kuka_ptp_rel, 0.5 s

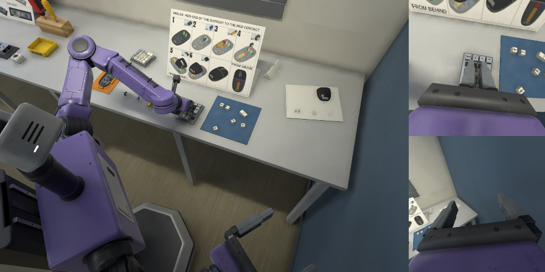R joints 0 77 -118 136 48 87 6, 410 -365 443, 100 3 -7, 3 -100 6, 94. L joints 129 59 48 131 30 98 78, 492 286 65, 53 36 -77, 57 -82 1, 15. Torso joints 613. Camera 281 -379 915, 19 49 -85, 88 -47 -6

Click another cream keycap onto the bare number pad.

R: PTP_REL {A1 0.06, A2 0.14, A3 0.05, A4 0.06, A5 0.01, A6 0.09, A7 0.11}
L: PTP_REL {A1 -0.30, A2 0.09, A3 -0.22, A4 0.11, A5 -0.40, A6 -0.23, A7 0.39}
L: GRIP(10.0)
